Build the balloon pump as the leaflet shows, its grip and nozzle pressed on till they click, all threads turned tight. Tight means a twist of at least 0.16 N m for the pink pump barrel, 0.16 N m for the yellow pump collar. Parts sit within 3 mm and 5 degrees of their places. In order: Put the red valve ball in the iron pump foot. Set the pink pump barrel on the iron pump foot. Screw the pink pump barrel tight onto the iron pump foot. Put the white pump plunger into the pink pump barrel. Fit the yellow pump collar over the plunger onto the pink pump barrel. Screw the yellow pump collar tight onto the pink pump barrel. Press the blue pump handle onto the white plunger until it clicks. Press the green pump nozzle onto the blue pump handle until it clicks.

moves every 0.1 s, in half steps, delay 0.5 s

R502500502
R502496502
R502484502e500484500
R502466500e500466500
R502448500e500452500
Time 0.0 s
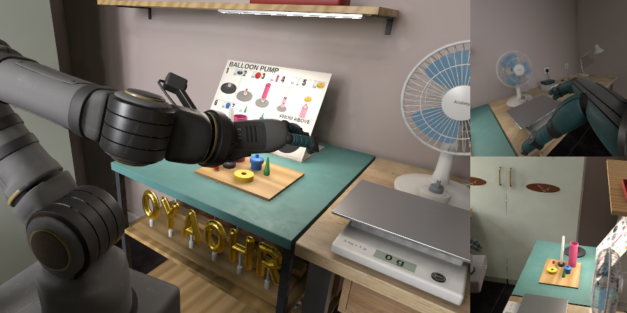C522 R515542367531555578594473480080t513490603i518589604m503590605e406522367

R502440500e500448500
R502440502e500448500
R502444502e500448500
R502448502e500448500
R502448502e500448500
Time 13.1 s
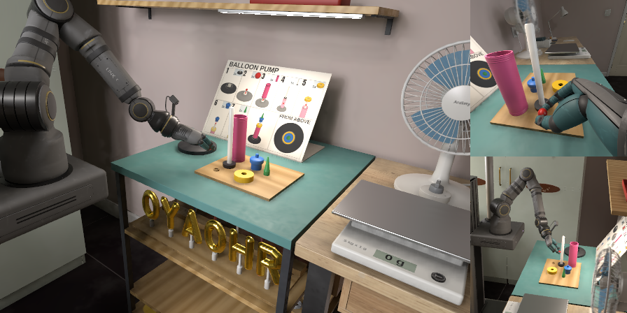C522 R483589489553564555572500431005t513526605i513550606m506537555e386502477

R481506563496482502500
R486518539498486502500
R495518518
hold
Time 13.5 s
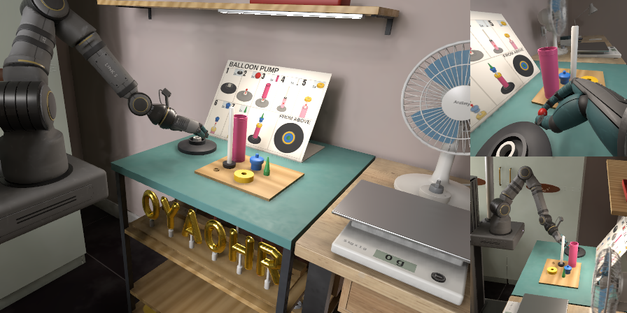C522 R476586508540564566586500449005t513526605i513550606m506537555e384500475

R500502502
hold
hold
hold
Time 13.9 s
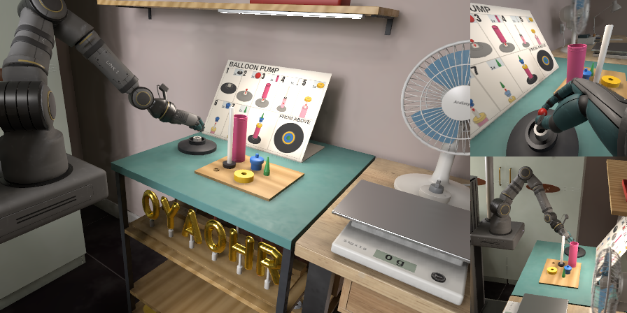C522 R472586521530566569592500460005t513526605i513550606m506537555e383502476

hold
R504500498
hold
hold
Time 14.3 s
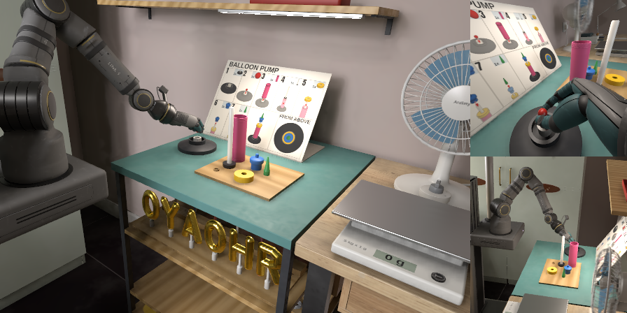C522 R472588522529566569592500461005t513526605i513550606m506537555e384502477

hold
R498508498
R496518498
R496522498
R498522500
R500514500
hold
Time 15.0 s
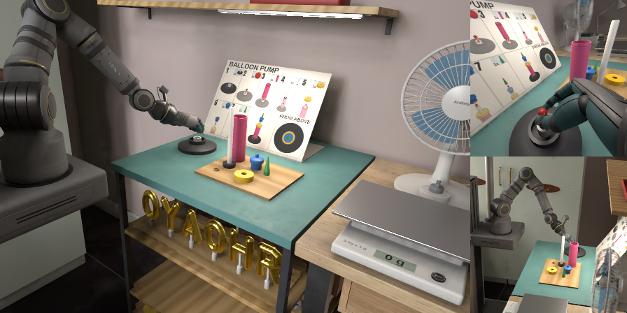C522 R472588522529566569592500461005t513526605i513550606m506537555e384502477

hold
hold
Rt501505499i500494498m500500499
Rt500502500i500498500
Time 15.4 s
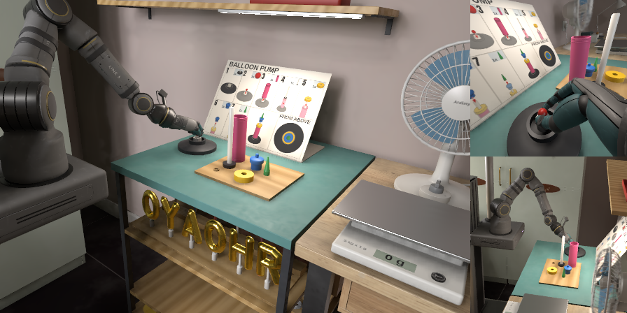C522 R471591522529566569592500461005t513526605i513550606m506537555e385503478

Rt500499500i500501500m500500501
Rt500499500i500501500m500500501
Rt500498500i500502500
Rt500498500i500503500
Rt500495500i500507500m500500501
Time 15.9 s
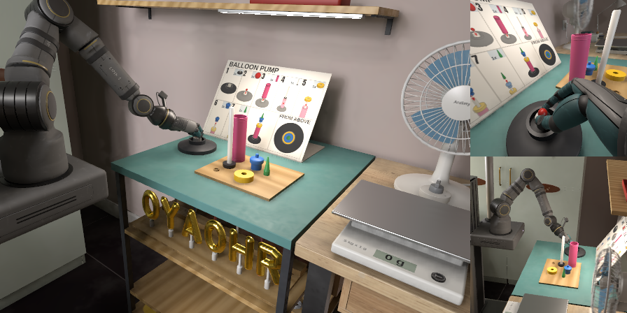C522 R471592522529566569592500461005t513526605i513550606m506537555e385504479

Rt500495499i500507499m500500502
Rm500501503
Rt500498500m500500505
hold
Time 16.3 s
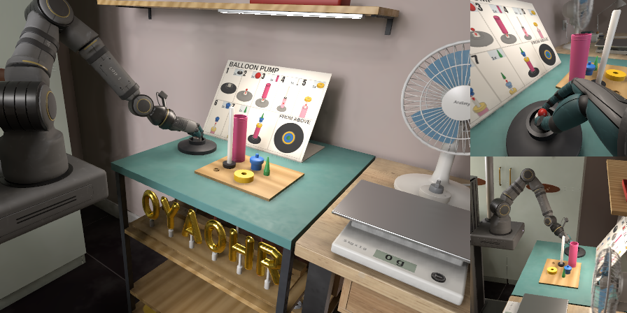C522 R471592522529566569592500461008t513524605i513552606m506537555e385504479

Rm500499504
hold
hold
R500478490494504502500t500494500i500506501
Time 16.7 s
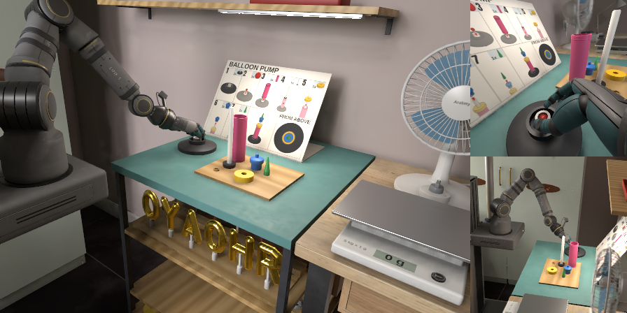C522 R471592522529566569592500461016t513520604i513559605m506537557e385504479

R501458480490508504500t500489500i500511501
R503448474488516508500t500484500i500516500
R505454476488522508500t500482500i500517500
R509460482488526508500t500482499i500518499
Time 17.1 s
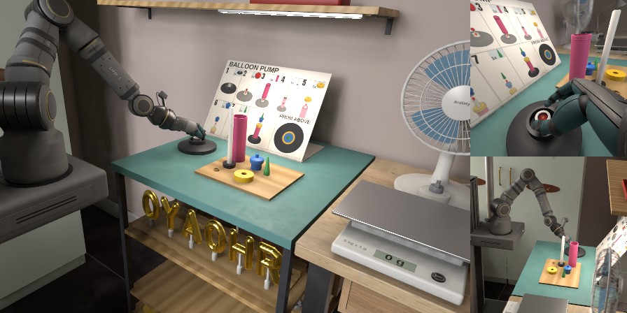C522 R471592522529566569592500461017t513519605i513560605m506536562e385504479

R512462488488528508500t500486498i500513498
R520458493486530509500
R528456491481528513500
R540446490475520517500
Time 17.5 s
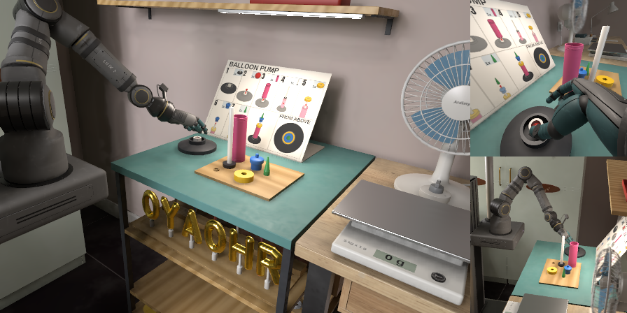C522 R471586518531571563590500456035t513507605i513573606m506536562e379503477

R553436486471508523500
R561430486469494523500
R561432484471482523500
R559438484473474519500
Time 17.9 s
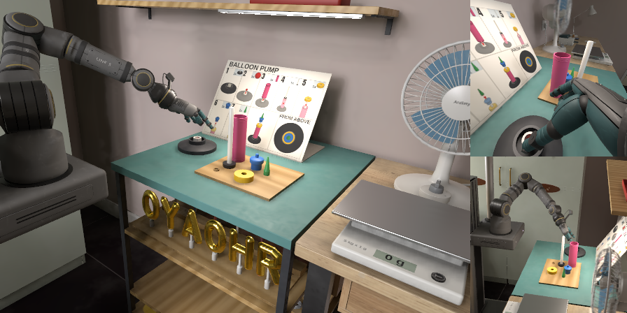C522 R474579516537577551581501441059t513491603i513588604m506536562e364516483

R555444482475470517500
R555450478475468515500
R557458474475466513500
R561466466473466513500
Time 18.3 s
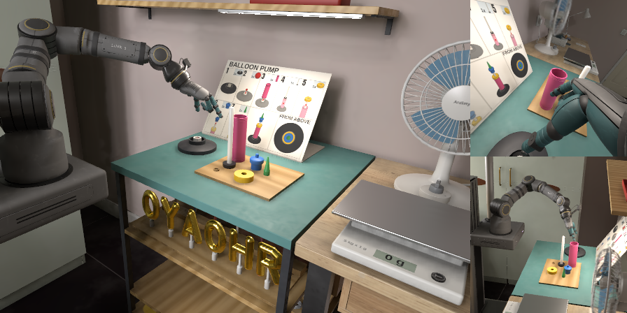C522 R482568513528589535579500438060t513490603i513589604m506536562e371519487

R564476458474466511500
R560494452476470509500
R554510452478474507500
R539526464480482505500
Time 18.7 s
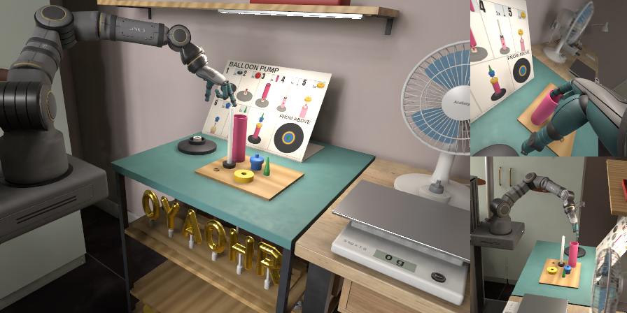C522 R491559510513596524588500453060t513490603i513589604m506536562e385511485

R525534477484488503500
R512526490490494502500
hold
R502504498
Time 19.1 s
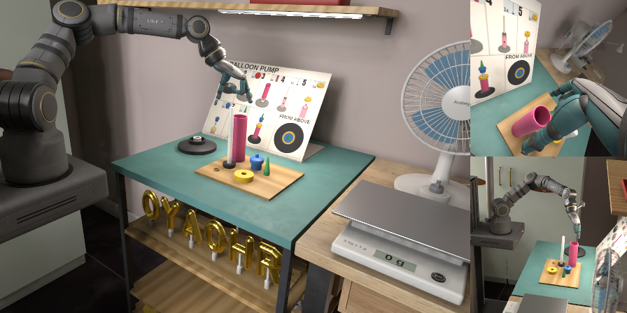C522 R502556502503600509596500472060t513490603i513589604m506536562e398508481

hold
hold
hold
hold
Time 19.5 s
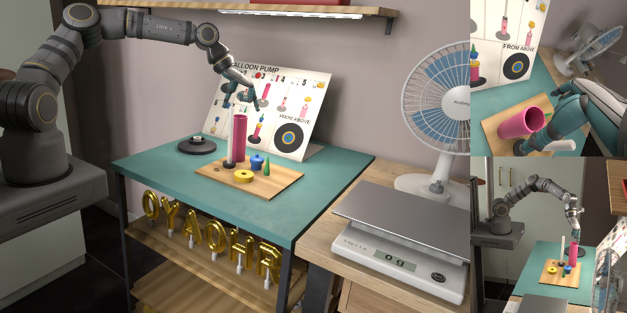C522 R506560498500600500598500479060t513490603i513589604m506536562e404509481

hold
Ri501500500m499501510
Ri503500500m498508527
Ri504500500m498532539
Ri504501500m499550532
Rm500540516
Rm500524502
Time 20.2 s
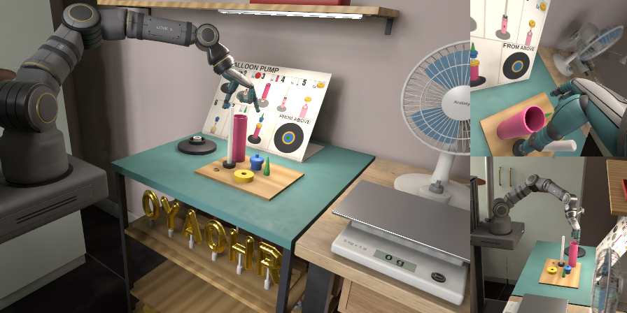C522 R506561498500600500598500479060t513490603i513589604m506536562e404510481

Rm500511499
hold
hold
hold
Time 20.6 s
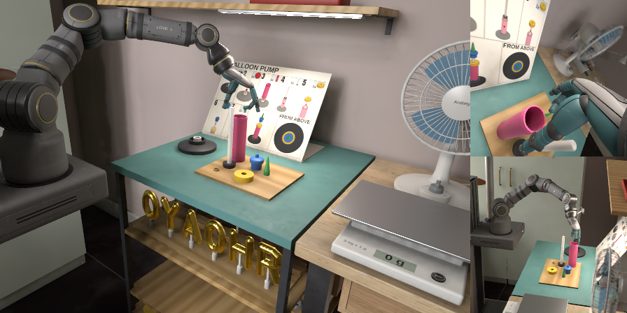C522 R506561498500600500598500479073t513490603i517589604m503563603e404510481

hold
hold
hold
R500520498t500509501i500493501m500495500
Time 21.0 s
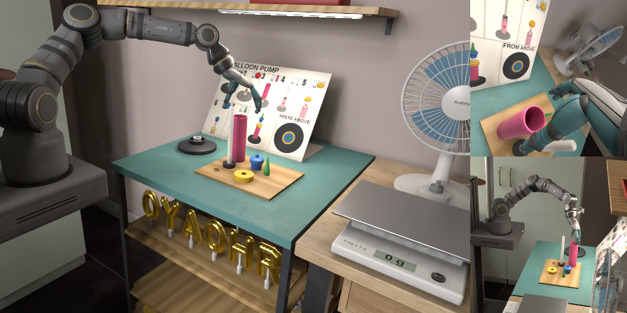C522 R506561498500600500598500479080t513490603i518590604m503588605e404510481

R500540498t500510501i500492501m500494500
R500550500i500492501m500494500
R500544500t500506500i500494500m500494500
R500528498t500506500i500494500m500494500
Rt500507500i500495500m500494500
Rt500507500i500495500m500494500
Rt500506500i500494500m500495500
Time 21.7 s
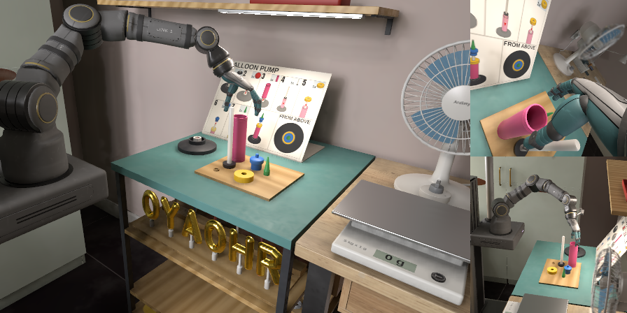C522 R506564497500600500598500479076t513496604i518584605m503585605e404510482

Rt500506500i500495500m500495500
Rt500505500i500495500m500495500
Rt500505500i500495500m500495500
Ri500495500m500495500
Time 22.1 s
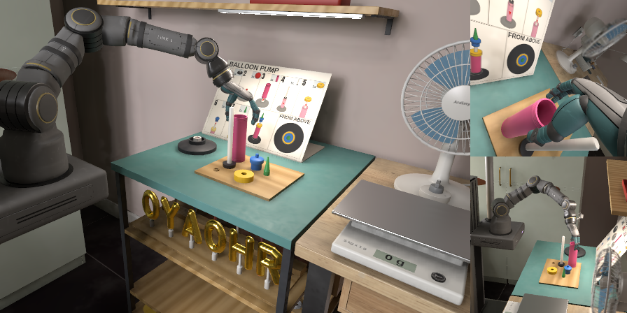C522 R506570497500600500598500479061t513504604i518576605m503578605e404512483

Rt500504500i500495500m500495500
Rt500499500i500501500m500495500
Ri500501500m500495500
Rt500503500i500498500m500500501
